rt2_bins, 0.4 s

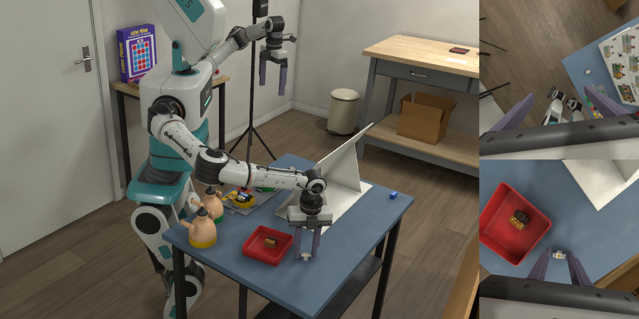R 540 -397 23, 0 0 -100, 98 21 0, 42. L 360 289 317, 0 0 -100, 64 -77 0, 128. Base. Camera 485 -1594 979, -12 87 -47, 99 14 2

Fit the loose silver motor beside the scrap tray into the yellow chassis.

0 128 128 128 128 128 128 208 128 128 128 128 128 128 0 128 128 128
